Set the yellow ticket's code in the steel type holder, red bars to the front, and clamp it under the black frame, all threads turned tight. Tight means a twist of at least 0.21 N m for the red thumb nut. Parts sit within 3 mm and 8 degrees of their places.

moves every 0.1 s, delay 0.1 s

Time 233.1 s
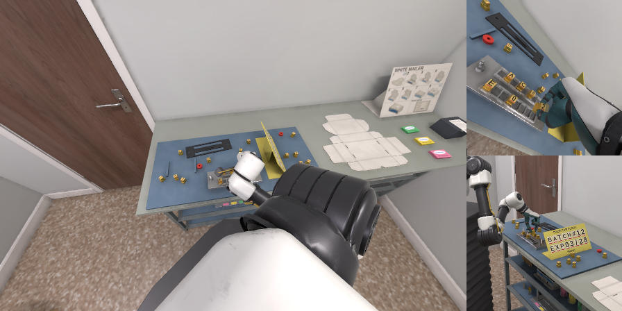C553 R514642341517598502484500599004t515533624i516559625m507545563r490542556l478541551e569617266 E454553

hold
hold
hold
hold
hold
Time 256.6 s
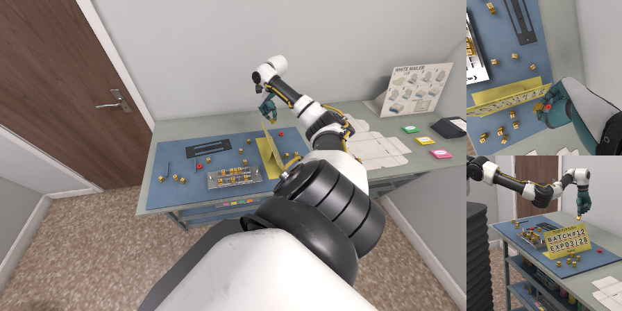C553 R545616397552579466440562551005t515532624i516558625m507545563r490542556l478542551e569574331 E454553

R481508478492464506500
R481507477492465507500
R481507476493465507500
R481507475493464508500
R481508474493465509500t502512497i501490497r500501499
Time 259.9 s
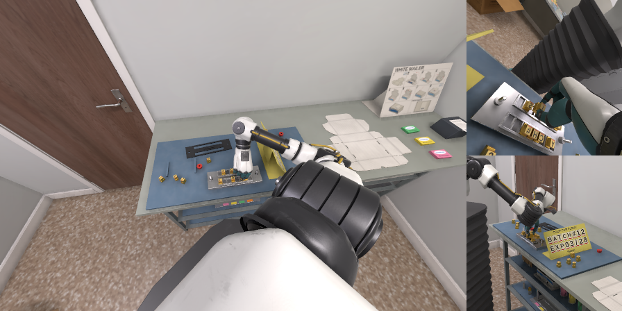C553 R510647339483598497516500401004t516533624i516559625m507545563r490543556l478542551e572595315 E454553

hold
hold
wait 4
R498501500499499499500
R497503500498499499500
R496506500
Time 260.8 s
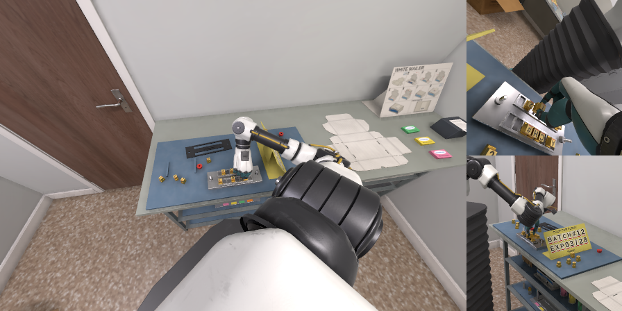C553 R510648339483599497516500401004t516533624i516559625m507545563r490543556l478542551e571596315 E454553

R498507499499500499500t500510497
R499507499
R499506499
R499505500
R499503500
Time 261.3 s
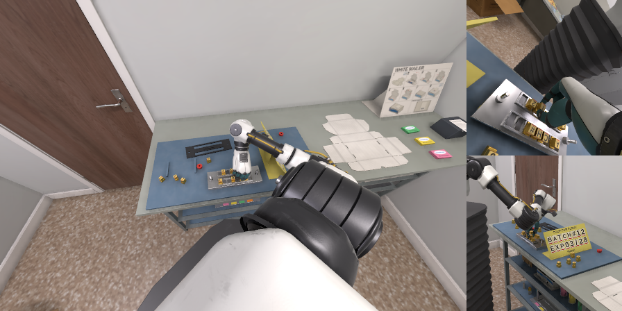C553 R509651339484599495516498401004t515533624i516559625m507545563r490543556l478542551e567601313 E454553

R500501499
R500500499
hold
hold
hold
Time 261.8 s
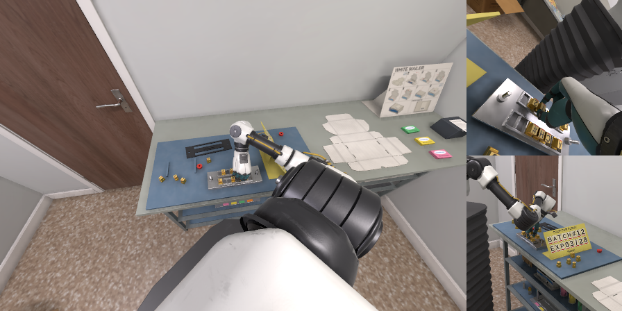C553 R509653339484599495516498401004t515533624i516559625m507545563r490543556l478542551e566602312 E454553

R499500499
R499501499t500508497i501491497
R499501499t500503499i500497499
R499500500t500499500i500501500
Rt500497500i499503500
Rt500495500i499505500
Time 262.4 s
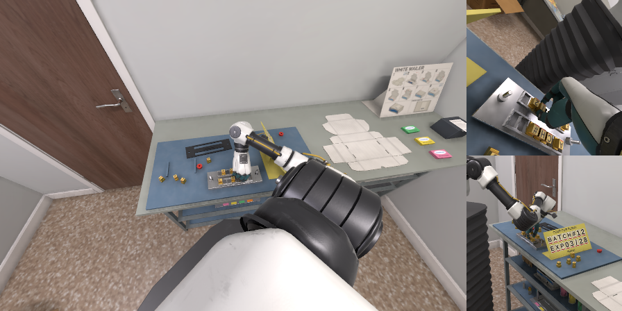C553 R509654339484599495516498401006t515532624i516560625m507545563r490543556l478542551e566603311 E454553

R499494499t500494500i499507500m500498503r500498504l500499502
R499489500t500497501i500505500m500499503l500498505
R499484503500503500500m499499507r500498507l500499504
R497483508500508500500m499500504
R495487518500516500500r500500504l501499503
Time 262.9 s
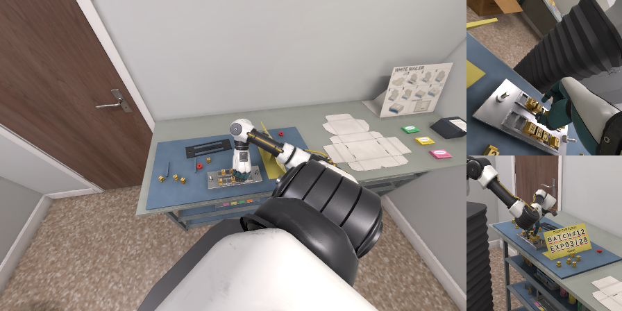C553 R509650340484599495514498401014t515526625i515567625m506544568r490541561l478540555e567600313 E454553

R494493527500524500500m500499504r500500502
R493497537500533500500r500500502l501499503
R492498543501540500500r500500502
R493498545501544500500m500500502
R495499543501545500500m500501502l500500501
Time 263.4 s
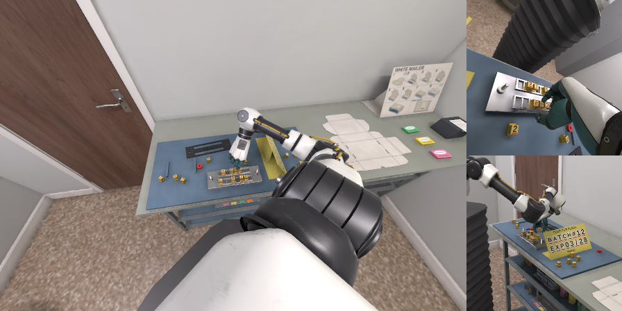C553 R506648356484599504466498406013t515527625i515567625m506542572r490540565l479539559e570592319 E454553

R498499541501545500500
R500499540501545500500
R502499538501546500500
R504499536501545500500
R506499534501546500500
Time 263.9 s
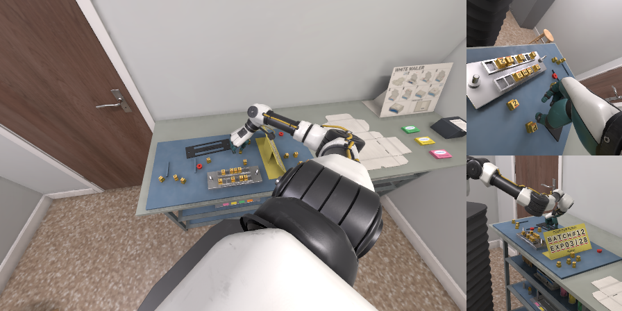C553 R506648376492599513411499455014t515527625i515567625m506543574r490541566l479539559e576582322 E454553

R508499532501545500500
R509499528501543500500
R510499524501541499500
R511499522501540499500
R513499520501540499500
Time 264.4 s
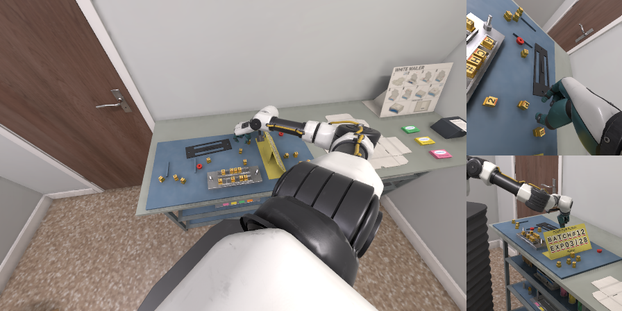C553 R511647390502599516401500517014t515527625i515567625m506543574r490541566l479539559e582575321 E454553

R515499519501540499500
R517500518501540499500
R517503516501536499500
R515509512501530499500
R511513507501521499500
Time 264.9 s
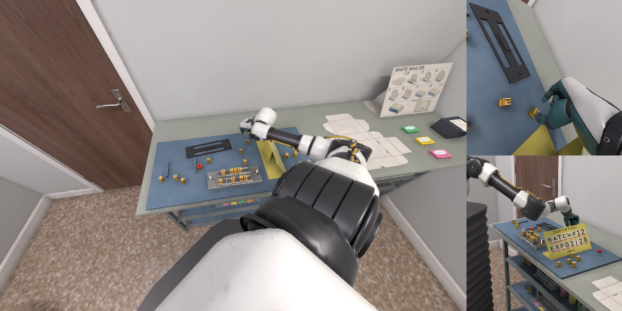C553 R519648400513599511435500576014t515527625i515567625m506543574r490541566l479539559e580585316 E454553

R506514502500512499500
R502510500500505499500
hold
hold
hold
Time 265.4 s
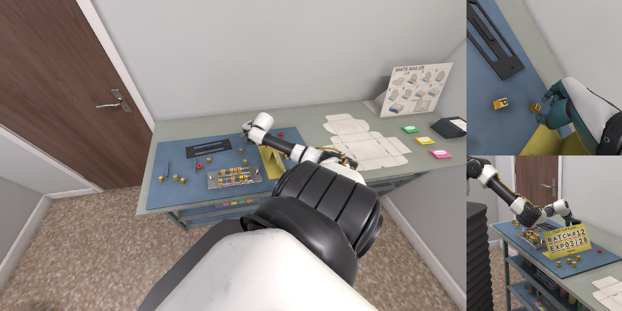C553 R522653401515598509448500585014t515527625i515567625m506543574r490541566l479539559e575594312 E454553

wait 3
R499501500
R499503502
R498506502
R498507501501500501500t500506500i500495500
R499509500
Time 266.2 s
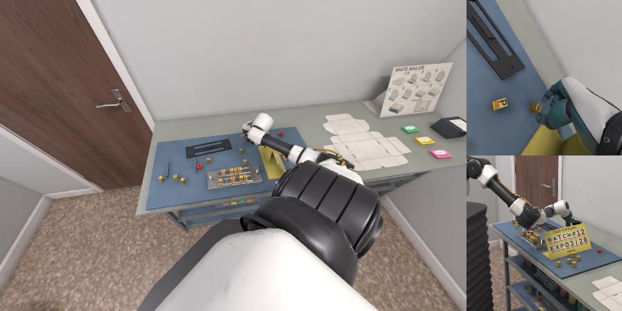C553 R522655402515598509447500585014t515527625i515567625m506543574r490541566l479539559e573596312 E454553

R500507500t500506500i500495500
R499505499t500506500i500495500
R499502499t500501500i500495500
Ri500495500
Rt501507498i501496499
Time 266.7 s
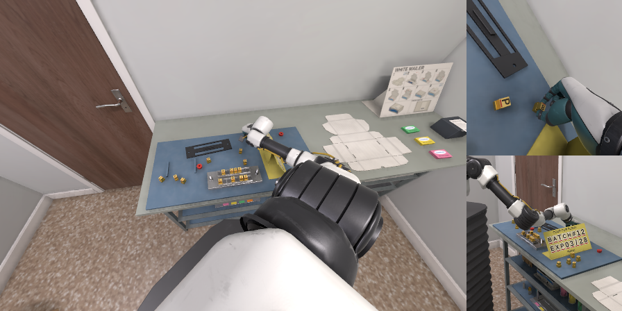C553 R522658402514599510447499585005t514532625i515561626m506543574r490541566l479539559e571599310 E454553

Rt501513496i501492497m500500497r500500498l500501498
Rt502517494i502489495r500500497l501500497
R499499499t502515495m500500497l501500497
Ri502488496m500500497r500500497l501501497
R499495499500499500500t501512496i502487496m500500497r500500497l501500498
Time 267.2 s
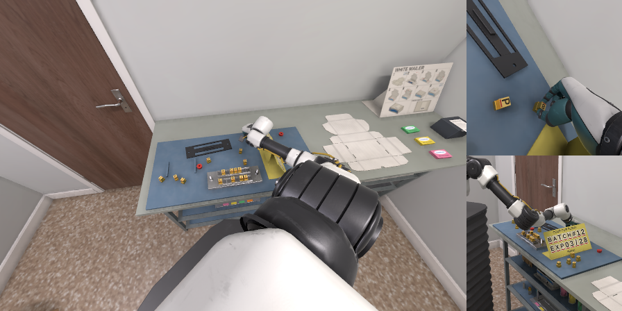C553 R522659402514599510447499585002t515535624i516561625m506544571r490540563l479539557e571599310 E454553

R498489498500498500500m500500497l500500498
R493479494500494500500m500500497r500500497l500500498
R487471488500488500500
R480469480500478499500m500500497r500501497l500501498
R475473473500470499500
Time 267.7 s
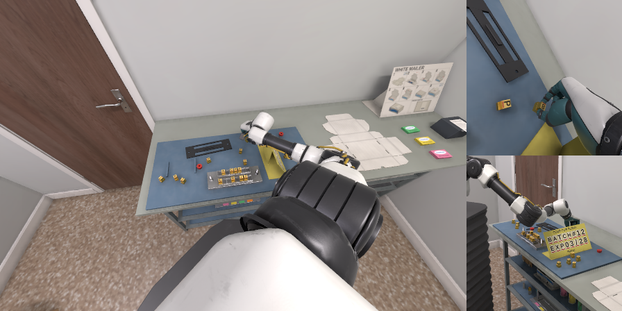C553 R518651399513598511439499579002t515535624i515561625m507544567r490540559l479540553e576593312 E454553

R472482467499464500500m500500497l500501498
R472490463499460501500r499501498
R474495462499458501500
R478497463500457501500m500501499l500501499
R483498465500457500500
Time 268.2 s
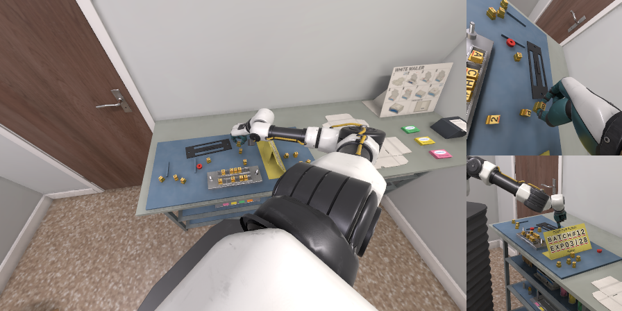C553 R506645384505598517404500529003t515535624i515561625m507544564r490542556l478541551e584574319 E454553

R487499464500456500500
R491498465499456500500
R495498465499456501500
R500498466499457501500
R504498467499457501500
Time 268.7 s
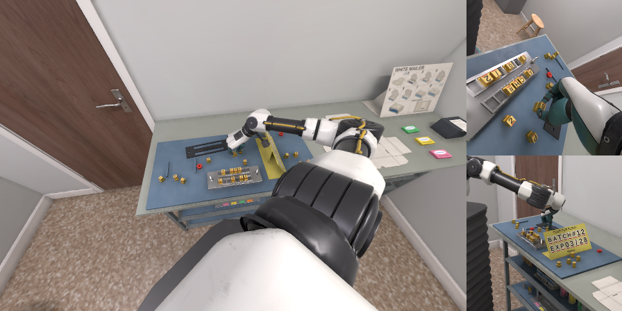C553 R501645368493598516409500459003t515535624i515561625m507545563r490542556l478542551e582571322 E454553

R509498468500456500500
R512498468500456500500
R517498468499456500500
R521498469499457500500
R525499471499459500500
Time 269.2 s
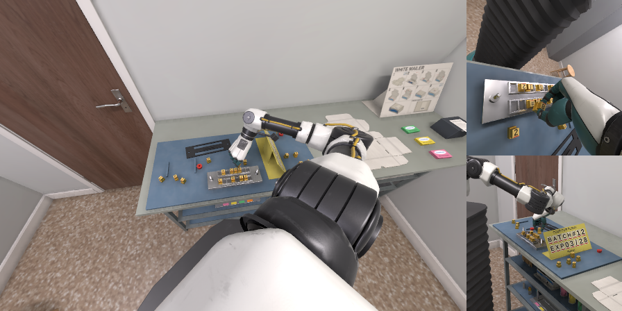C553 R507645352484598507458500409003t515535624i515561625m507545563r490542556l478542551e579578321 E454553

R527499474500461500500
R525499479500468499500
R520499483500475499500
R513500489499484499500
R507501494499491500500
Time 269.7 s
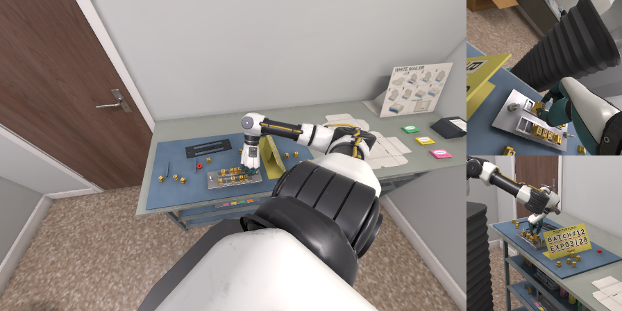C553 R517645342482598499508500400003t515535624i515561625m507545563r490542556l478542551e580577321 E454553

R502504497
R500506498
R499504499500500499500
R499501500
hold
